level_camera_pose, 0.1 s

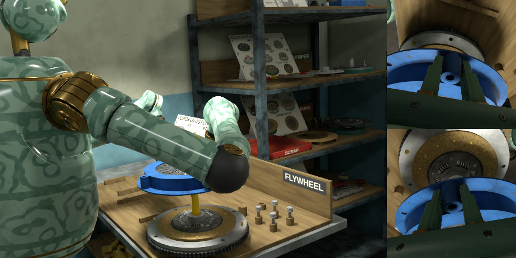R 24 358 1055, -17 95 26, -84 -1 -54, 26. L -127 360 1295, 15 96 -25, 84 1 54, 26. Base. Camera 577, -1 19 98, 100 7 0
R506589514483595526416499446026 L468590574515596475584501554026 B500500500

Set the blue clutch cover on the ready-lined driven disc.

R510589506483595526414500448000 L473589566516595474586500552000
